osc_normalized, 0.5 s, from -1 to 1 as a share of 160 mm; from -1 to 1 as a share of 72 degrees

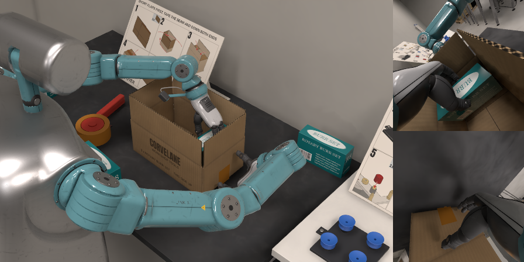R 569 -103 854, 11 95 -30, -69 -15 -71, 86, tips 15 -4 125, 21 97 125, 4 97 125. L 564 -8 905, 2 0 -100, -12 99 0, 44, tips 15 -15 124, 20 -74 125, 5 -74 126. Base. Camera -268 -963 1984, 49 60 -64, 77 -64 0

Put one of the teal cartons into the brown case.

[0.000, 0.000, 0.000, 0.000, 0.000, 0.000, -0.81, 0.000, 0.000, 0.000, 0.000, 0.000, 0.000, 0.000, 0.000, 0.000, -0.003, 0.004, -0.156, 0.000, 0.000, 0.000, 0.05, -0.007, 0.141, 0.026, 0.003, -0.092, 0.019, -0.001, -0.060, 0.013, 0.000, 0.000, 0.000]
